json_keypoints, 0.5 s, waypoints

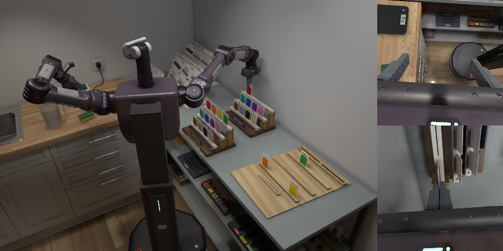R 533 -623 210, -2 5 -100, -39 92 5, 0. L 333 380 360, 22 -60 -77, -94 -35 0, 110. Base. Camera -1267 -130 1162, 82 -4 -57, -8 -100 -5
{"right": {"points": [535.6, -628.7, 329.8, 536.5, -632.1, 209.4, 528.8, -613.7, 210.5]}, "left": {"points": [307.1, 451.2, 452.1, 272.5, 357.1, 359.6, 394.4, 402.0, 359.5]}, "base": [0.0, 0.0, 0.000]}

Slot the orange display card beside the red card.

{"right": {"points": [535.7, -629.0, 328.9, 540.5, -641.3, 207.9, 525.0, -604.5, 210.2]}, "left": {"points": [306.9, 451.1, 452.1, 272.4, 357.0, 359.5, 394.4, 402.0, 359.6]}, "base": [-0.2, 0.0, 0.000]}
